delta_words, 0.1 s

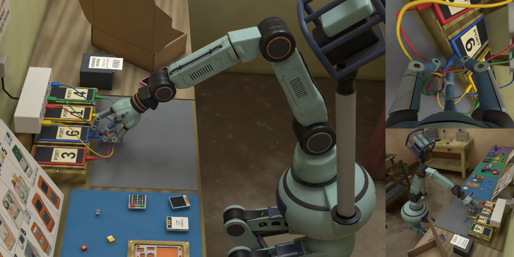R -173 1175 1473, -70 71 -8, -45 -35 82, 22, tips 0 -18 147, 16 9 146, -18 11 147. Base. Camera 1227, 6 61 79, 100 -9 0

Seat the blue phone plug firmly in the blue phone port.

R right 1 away 1 tipnear 1 cw 1 tipleft 5 close 6t500505500i496498500m503497500 B500500500
